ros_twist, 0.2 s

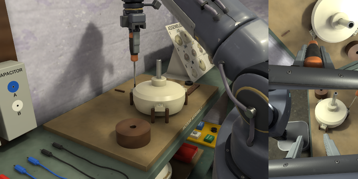R 330 -342 277, 1 70 -71, 100 0 1, 46. L 535 -124 229, 0 0 -100, -79 62 0, 29. Base. Camera 60 577 405, 53 -77 -37, -83 -56 -3

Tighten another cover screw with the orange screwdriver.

right_twist: {linear: {x: 0.000, y: 0.000, z: 0.000}, angular: {x: 0.00, y: 0.00, z: 0.00}}
right_gripper: {position: 0.046}
left_twist: {linear: {x: -0.007, y: 0.007, z: 0.000}, angular: {x: 0.01, y: -0.01, z: -2.10}}
left_gripper: {position: 0.000}
cmd_vel: {linear: {x: 0.000, y: 0.000}, angular: {z: 0.00}}
